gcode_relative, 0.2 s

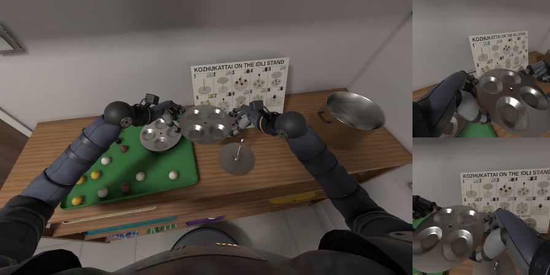R 495 -111 179, 9 63 -77, 99 -14 1, 51, tips 14 2 124, 15 92 125, 6 44 73, -10 40 64, -21 40 58. L 519 56 180, -8 -64 -77, -99 13 0, 50, tips 14 -3 125, 15 -92 126, 6 -44 73, -10 -40 64, -21 -40 58. Base. Head -3 55. Camera 122 -4 642, 57 -3 -82, -6 -100 0

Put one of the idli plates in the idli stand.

T1 G91 G1 X-16.5 Y-38.8 Z0.4 A-0.1 B-0.1 C-1.1 S51.0
T2 G91 G1 X-14.0 Y-40.1 Z0.1 A0.0 B0.0 C-0.8 S49.7
